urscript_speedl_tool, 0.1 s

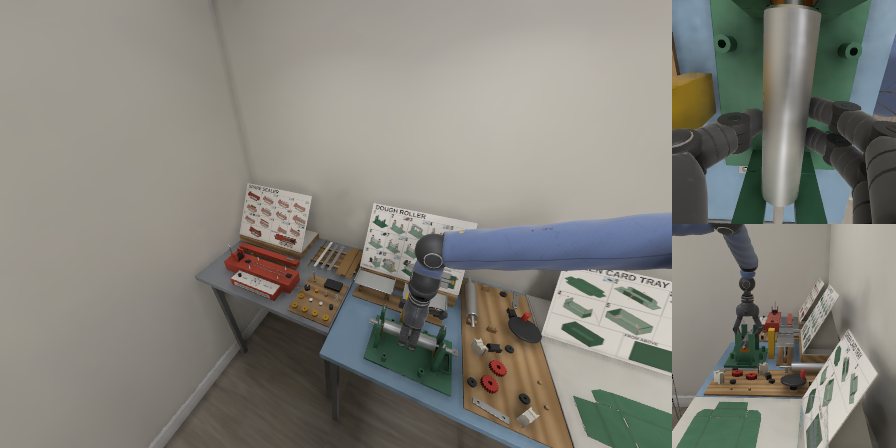R 239 729 419, 0 100 0, -41 0 -91, 33, tips 0 -28 176, 15 28 178, -15 28 178. Base. Camera 828, 0 56 83, 100 0 0

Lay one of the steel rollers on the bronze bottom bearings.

speedl(in_tool([0.002, -0.001, 0.050, 0.00, 0.00, 0.00]), a=5)
rq_move(223)
set_thumb([0.000, 0.000, 0.000])
set_index([0.000, 0.000, 0.000])
set_middle([0.000, 0.000, 0.000])
set_base([0.000, 0.000, 0.00])
